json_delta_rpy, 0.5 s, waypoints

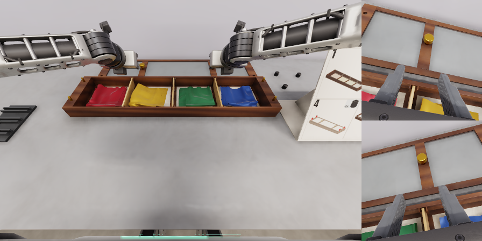R 626 -151 104, 75 0 -67, 0 -100 0, 50. L 626 201 103, 74 1 -67, 0 -100 0, 50. Base. Head 0 52. Camera 115 0 409, 62 0 -79, 0 -100 0

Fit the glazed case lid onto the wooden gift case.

{"right": {"position": {"x": 83.2, "y": -6.9, "z": -39.1}, "grip": 0.43}, "left": {"position": {"x": 83.2, "y": -6.8, "z": -38.6}, "rotation": {"roll": 0.0, "pitch": -0.3, "yaw": 0.0}, "grip": 0.44}, "base": {"forward": -0.2, "left": 0.0, "turn_left": 0.0}}
